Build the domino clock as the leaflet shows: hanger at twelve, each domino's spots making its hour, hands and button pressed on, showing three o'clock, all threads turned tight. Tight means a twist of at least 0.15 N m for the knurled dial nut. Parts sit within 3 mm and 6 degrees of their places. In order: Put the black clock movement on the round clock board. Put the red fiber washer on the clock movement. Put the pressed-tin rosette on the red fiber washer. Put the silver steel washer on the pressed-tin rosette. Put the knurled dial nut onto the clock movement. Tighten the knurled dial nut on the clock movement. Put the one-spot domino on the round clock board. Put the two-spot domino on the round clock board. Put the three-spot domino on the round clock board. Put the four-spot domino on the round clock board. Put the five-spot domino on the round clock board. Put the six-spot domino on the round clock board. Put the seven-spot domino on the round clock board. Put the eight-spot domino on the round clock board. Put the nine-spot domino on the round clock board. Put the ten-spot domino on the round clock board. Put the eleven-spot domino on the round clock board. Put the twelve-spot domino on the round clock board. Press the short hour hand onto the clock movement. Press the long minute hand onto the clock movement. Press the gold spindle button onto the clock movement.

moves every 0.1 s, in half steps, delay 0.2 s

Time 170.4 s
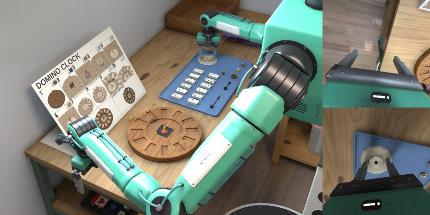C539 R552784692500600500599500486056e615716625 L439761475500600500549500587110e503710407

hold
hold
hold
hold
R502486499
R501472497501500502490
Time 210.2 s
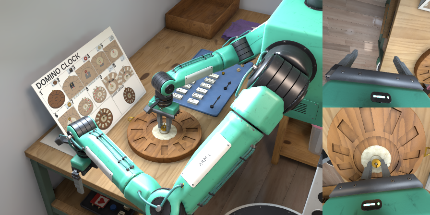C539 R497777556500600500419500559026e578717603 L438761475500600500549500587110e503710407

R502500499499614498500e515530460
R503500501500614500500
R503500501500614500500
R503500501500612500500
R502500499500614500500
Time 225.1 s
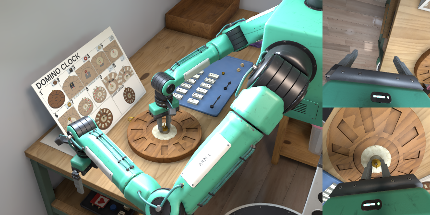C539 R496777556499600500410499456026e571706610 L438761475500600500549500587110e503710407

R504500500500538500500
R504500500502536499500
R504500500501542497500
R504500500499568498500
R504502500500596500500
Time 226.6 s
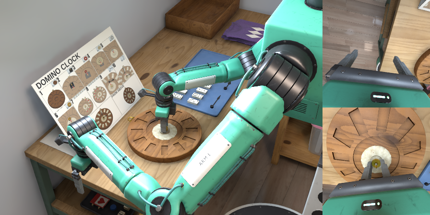C539 R497778555500600501529499596026e584727590 L438761475500600500549500587110e503710408

R503500501500612500500e512522443
R502500499500616500500
R503500501500616500500
R501500502498612501500
R501500502498602501500e503510441
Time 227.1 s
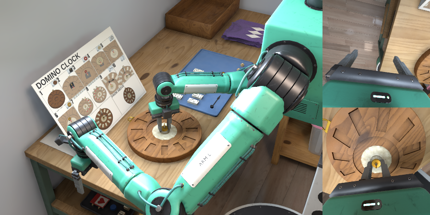C539 R497778555500600500597500523026e588734575 L438761475500600500549500587110e503710408

R501500502500586500500
R501500502500554500500
R501500502500522500500
R501500502500508500500
R503500501500506500500
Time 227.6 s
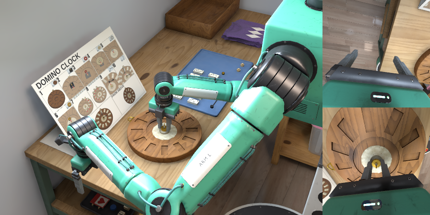C539 R497778555500600500588500453026e589736561 L439761475500600500549500587110e503710408

R503500501501504502500
R503500501500504500500
R501500502500502500500
hold
hold
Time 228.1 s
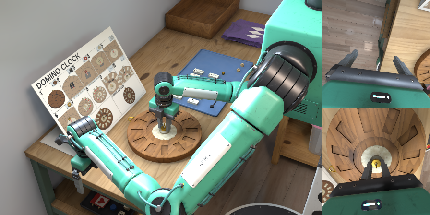C539 R497778555500600500585500448026e590736559 L438761475500600500549500587110e503710408

R503500501500498500510
R503500501500498500509
hold
hold
R502496499501496502500
R500496500501490502500
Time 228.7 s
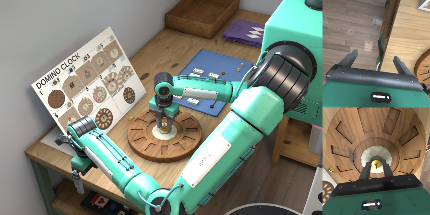C539 R497778555500600500586500448035e590736559 L438761475500600500549500587110e503710408

R501498502500472500500
R503498501500446500500
R503498501500422500500e492492555
R503498501500406500500
R504498502500396500500
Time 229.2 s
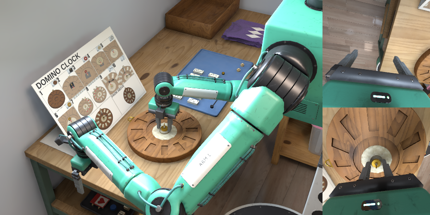C539 R497778555500600500595500468035e589736563 L438761475500600500549500587110e503710408

R503498501498394501500
R503498501497392499500
R503498501499392498500e480474562
R503498501500394500500
R503498501500394500500
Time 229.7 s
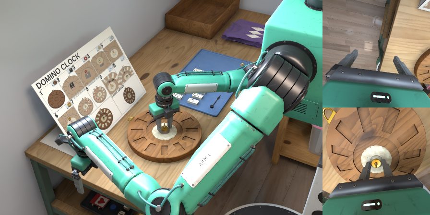C539 R497778555500600500583500556035e587733579 L438761475500600500549500587110e503710408

R503498501498394501500
R501498502498394501500
R503498501500394500500
R503498501500392500500
R503498501499392498500
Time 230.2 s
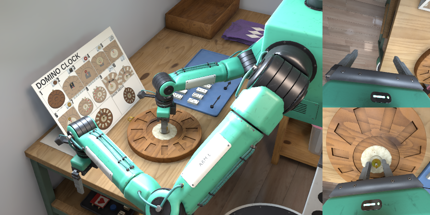C539 R497778555500600500500500600035e583725593 L438761475500600500549500587110e503710408

R501498502499392498500
R503496501498392501500e474460533
R503498501498392501500
R501498502500394500500
R502498499500394500500
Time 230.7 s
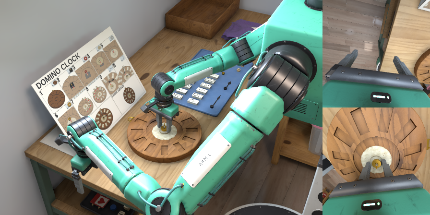C539 R497778555500600500417500555035e577716603 L438761475500600500549500587110e503710407

R501496502498400501500
R501498502498410501500
R503498501500434500500
R503498501500460500500
R503498501500482500482
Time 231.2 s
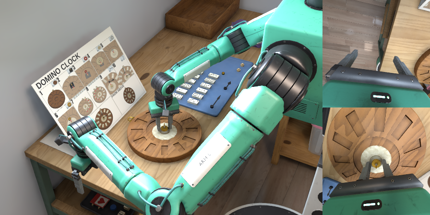C539 R497778556500600500406500467035e572708609 L438761475500600500549500587110e503710408

hold
hold
hold
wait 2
R503498501498506501500
R503498501498516501500
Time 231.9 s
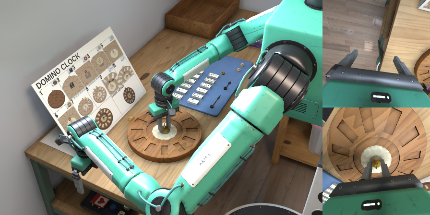C539 R497778555500600500414501450026e571706609 L438761475500600500549500587110e503710407

R503498501500542500500
R503498501500568500500
R503498501500590500500
R501498502500602500500
R503498501502608499500
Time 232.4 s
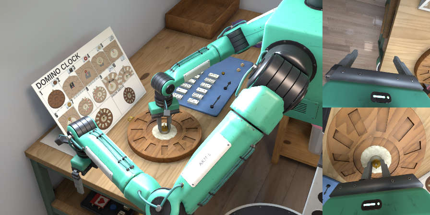C539 R497778555500600500403500476026e573709608 L438761475500600500549500587110e503710407

R503498501502608499500e515530474
R502498499500610500500
R503498501500612500500
R503498501500610500500
R503498501500610500500
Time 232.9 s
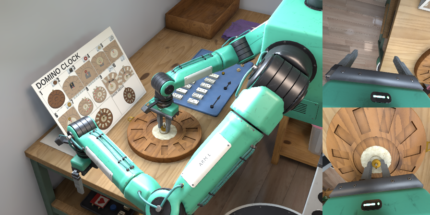C539 R496778555500600500426500567026e578718602 L438761475500600500549500587110e503710407

R503498501500608500500
R503500501500608500500
R502498499500610500500e515526455
R503498501500610500500
R503498501500610500500
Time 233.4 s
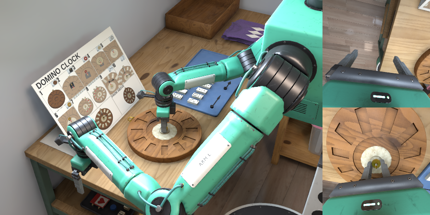C539 R497778555500600500517500599026e583727591 L438761475500600500549500587110e503710407

R503498501500608500500
R502498499500610500500
R502498499500608500500
R502498499500598500500e506512446
R503498501500582500500
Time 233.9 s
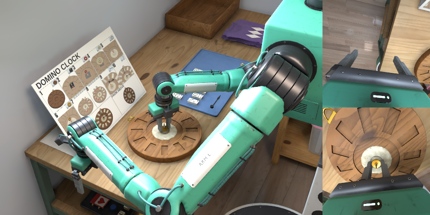C539 R497778555500600500592500539026e587733576 L438761475500600500549500587110e503710408

R503498501500554500500
R503498501500530500500
R502498499500512500500
hold
hold
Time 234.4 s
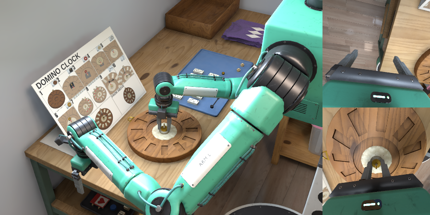C539 R497778555500600500597500478026e589736566 L438761475500600500549500587110e503710408

hold
R503498501500508500500
R503498501500516500500
R503498501500526500500
R503498501500534500500
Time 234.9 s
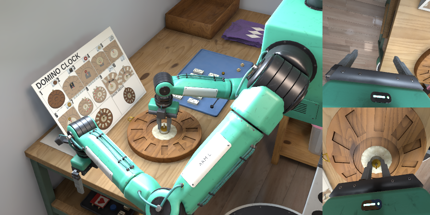C539 R497778555500600500596500473026e589736565 L438761475500600500549500587110e503710408

R503498501500538500500
R503498501500536500500
R503498501500530500500
R502498499500522500500
R503498501500514500500
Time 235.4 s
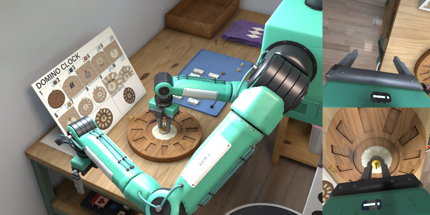C539 R497778555500600500584500447026e589736559 L438761475500600500549500587110e503710408

hold
hold
R503498501500502500510
R503498501500502500509
hold
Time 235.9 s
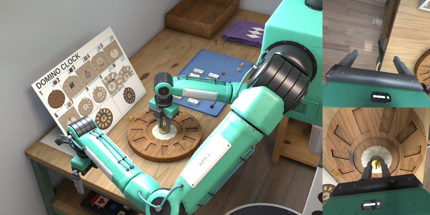C539 R497778555500600500580500441028e590736557 L438761475500600500549500587110e503710408

hold
R503496501e496498509
R503486501
R501472502
R500450500
R501436502
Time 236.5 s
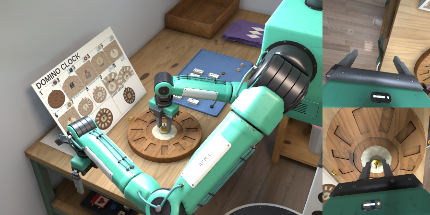C539 R497777555501600500580500440035e589736558 L438761475500600500549500587110e503710408

R503448505500496500500
R506472510500492500500
R511490529500480500500
R516496551500466500500
R523498578500448500500e517498584
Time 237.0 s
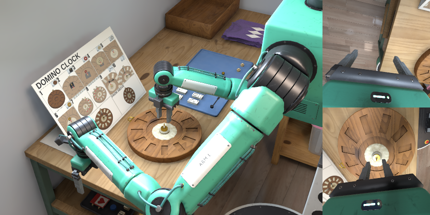C539 R497766556500600500581500442035e587735559 L438761475500600500549500587110e503710408

R529500595500436500500e524494603
R532500607498428501500
R532498612498422501500
R534498611500422500500
R535498613500420500497
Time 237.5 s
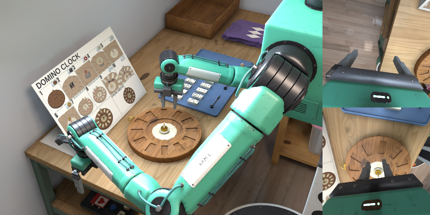C539 R503765577500600500599500487035e593735581 L438761475500600500549500587110e503710408

R532502612500422500497
R533508614500422500500
R533520609500426500500
R530530601500430500500
R525538581500444500500
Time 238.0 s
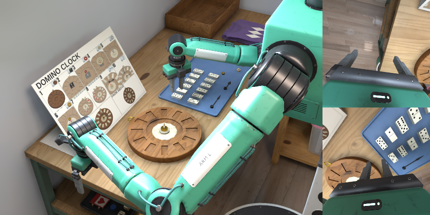C539 R511766606500600500583500556032e604727607 L438761475500600500549500587110e503710407

R517542558500458500500
R510538531500476500500
R505528516501490502500
R504516502501496502500
R503506501
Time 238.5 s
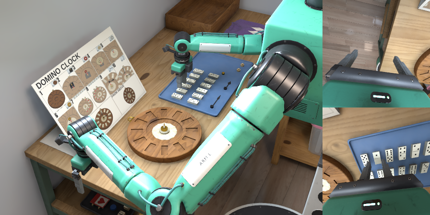C539 R517776625500600500550500586032e610720618 L439761475500600500549500587110e503710407

hold
hold
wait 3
R501498497
hold
hold
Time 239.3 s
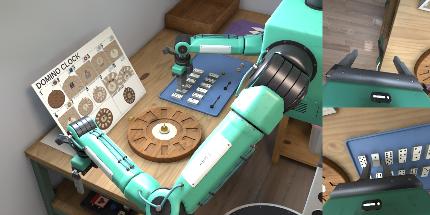C539 R517778626500600500549500587032e610721618 L439761475500600500549500587110e503710407

hold
R503502501
R502508499
R502518499
R502524499
R502520499
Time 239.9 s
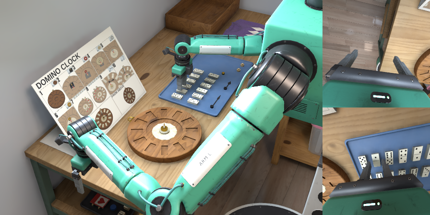C539 R517779626500600500549500587032e610721617 L439761475500600500549500587110e503710407

R503514501
R503506501
R503502501500500500483
hold
R502498499
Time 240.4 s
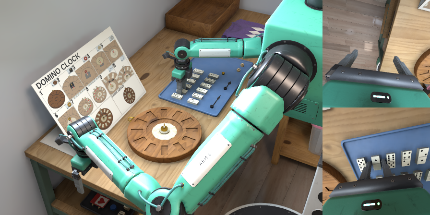C539 R517784626500600500549500587032e610722616 L439761475500600500549500587110e503710407

hold
hold
hold
hold
hold
R503496501
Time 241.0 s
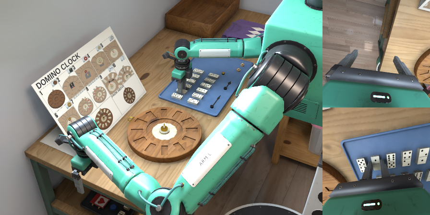C539 R517784625500600500549500587023e610722616 L439761475500600500549500587110e503710407

R503486501500500500490
R502472499
R498446497500502500500e495486515
R494424490500504500500e490484518
R479420471500510500500
R466438450500516500500
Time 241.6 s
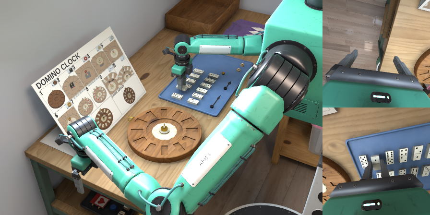C539 R516776625500600500550500587023e610721618 L439761475500600500549500587110e503710407

R448462424499524498500
R432484406500530500500
R423498392500534500500
R422500391500536500500
R424506390500534500500
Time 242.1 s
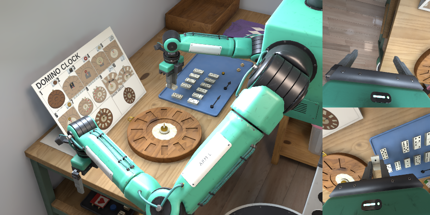C539 R503765607500600500566500575023e598722612 L438761475500600500549500587110e503710407

R431516402501532502500
R443528420499526503500
R460534445499518503500
R479532471501510502500
R493526485501506502500
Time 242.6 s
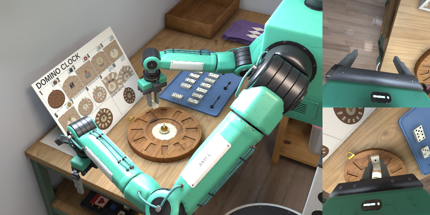C539 R485770582501600500584500554023e578724591 L438761475500600500549500587110e503710407

R500516496
hold
hold
hold
hold
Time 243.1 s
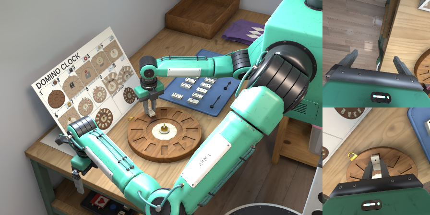C539 R482775579500600500586500551023e576724586 L438761475500600500549500587110e503710407

hold
R504498502
hold
R504498502
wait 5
R504504500
R506508499
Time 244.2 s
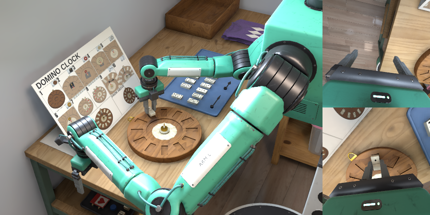C539 R482775579500600500586500551023e576724587 L438761475500600500549500587110e503710407

R506510499
R504510500
R503508501e493494504
hold
R501500502
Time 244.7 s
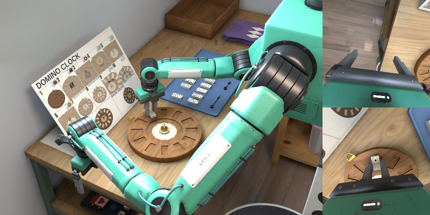C539 R483778579500600500586500551023e577725586 L438761475500600500549500587110e503710407

R502502499
R502506499
R503508501
hold
hold
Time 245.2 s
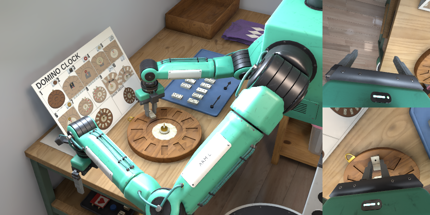C539 R483779579500600500586500551023e576724587 L439761475500600500549500587110e503710407

hold
R503498501500500500510
R503498501500500500508
hold
hold
R502496499
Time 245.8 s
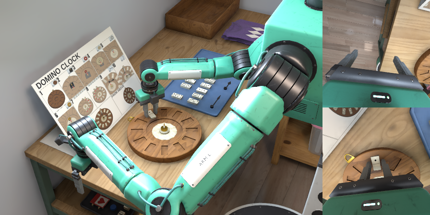C539 R483779579500600500586500551031e576724587 L438761475500600500549500587110e503710407

R503486501
R503472501
R505448504500498500500
R511432507
R526444519500494500500
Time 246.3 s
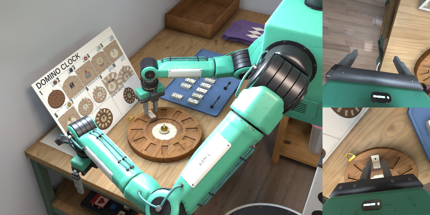C539 R483776579500600500586500551031e576724587 L438761475500600500549500587110e503710407

R543468534500488500500
R563486552499484498500
R578494564499480498500
R587498571500478500500
R592500575500476500500
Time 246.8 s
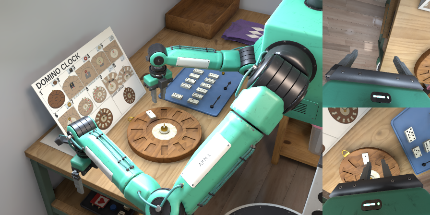C539 R493765588500600500581500559031e584725595 L438761475500600500549500587110e503710407

R593500574500476500500e586492566
R592500575499476498500
R593502576499476498500
R592508575500476500500
R590518571500478500500
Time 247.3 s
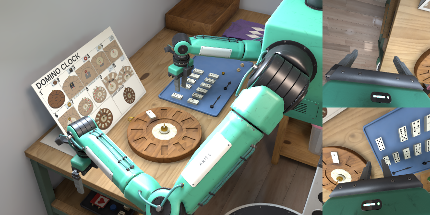C539 R517766607500600500566500575031e607725611 L439761475500600500549500587110e503710407

R581530565500480500500
R566538553500484500500
R548542539500488500500
R528538522500492500500
R515530509
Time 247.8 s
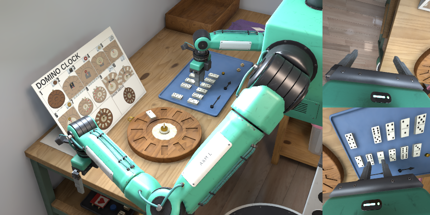C539 R537773623500600500551500586031e630719621 L439761475500600500549500587110e503710408

R507516503
R502506499
hold
hold
hold
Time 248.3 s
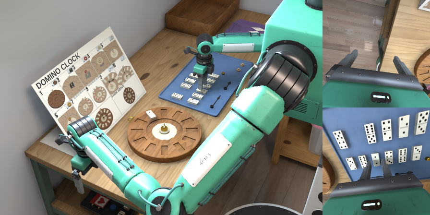C539 R540778626500600500549500587031e633719622 L439761475500600500549500587110e503710408

hold
hold
R501498497
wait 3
R503502501
R501508502
R502520499500498500500
R502526499
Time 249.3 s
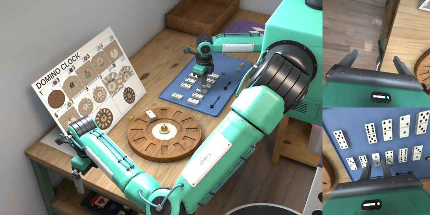C539 R540779625500600500549500587031e633719621 L439761475500600500549500587110e503710408

R502522499
R500512500
R502504499
R503502501500500500484
hold
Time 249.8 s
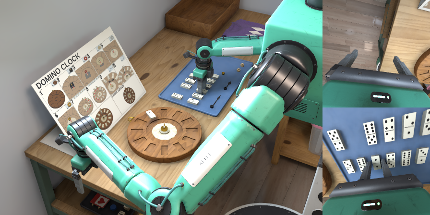C539 R539784625500600500549500587031e633720620 L439761475500600500549500587110e503710408

hold
hold
R502496499
R502486499
R502472499
R498446497500502500500
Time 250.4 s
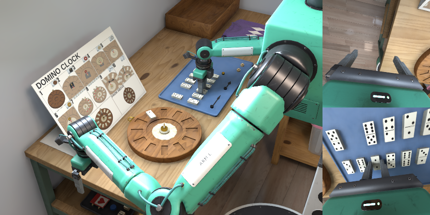C539 R540784625500600500548500587023e633720620 L439761475500600500549500587110e503710408

R493424493500506500500
R480422479500516500500
R465436463500526500500
R445462442499538498500
R432486429499548498500
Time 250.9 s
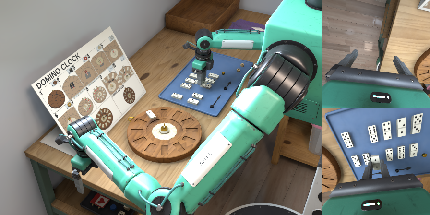C539 R538770624500600500553500585023e631719622 L439761475500600500549500587110e503710408

R424496420500554500500
R420498418501556502500
R421498415501558502500
R420500418500558500500
R424508420500556500500
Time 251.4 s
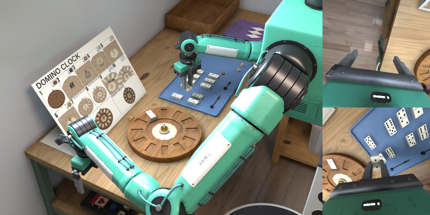C539 R519765605500600500584500554023e611727608 L438761475500600500549500587110e503710408

R428518427501552502500e427508428
R445528442501540502500e446504444
R462534458501530502500e462502455
R480532475499518503500
R491526489499508503500
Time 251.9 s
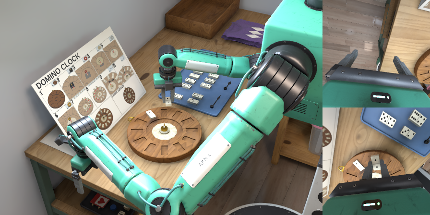C539 R500769586501600500600499510023e592731589 L438761475500600500549500587110e503710408

R499516498
hold
R503500501
hold
hold
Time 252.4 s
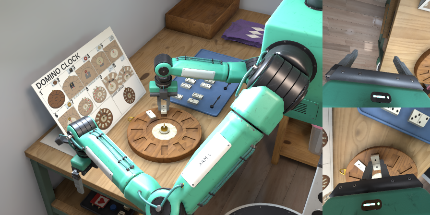C539 R496775582500600500600500501023e590732585 L438761475500600500549500587110e503710407

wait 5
R504498502
hold
R503498501
hold
hold
R503502501
R503508501
R503510501
